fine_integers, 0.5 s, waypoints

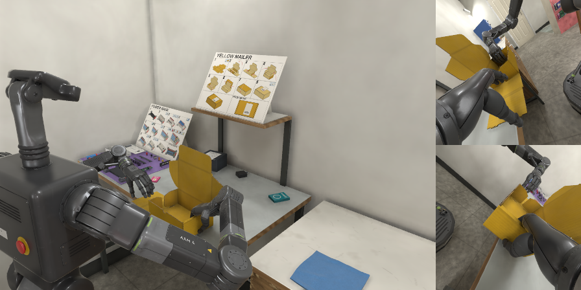R 440 -184 15, 3 15 -99, 12 98 15, 2, tips 18 44 121, 23 61 125, 4 60 124, -12 60 120, -28 59 109. L 485 169 39, -7 -36 -93, 17 92 -36, 96, tips 15 12 123, 21 -106 124, 4 -106 125, -12 -107 121, -28 -105 102. Base. Camera -376 -771 720, 80 50 -34, 53 -85 0
43967,-18380,1508,1975,31031,2308,228,1820,4355,12095,2281,6144,12525,414,6022,12414,-1212,5957,12014,-2796,5878,10886,48503,16946,3871,-2760,-30412,5694,9600,1502,1190,12311,2120,-10585,12408,431,-10645,12523,-1249,-10702,12129,-2793,-10473,10197,0,0,0

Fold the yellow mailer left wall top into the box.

43557,-18495,-667,1955,31193,1897,0,1955,6739,10866,2041,4168,11705,441,5317,12132,-1200,5807,11967,-2768,5771,10860,47956,14849,2433,-2962,-30310,5867,9600,1494,1191,12328,2175,-10649,12374,430,-10664,12521,-1243,-10706,12124,-2781,-10410,10268,2,6,4
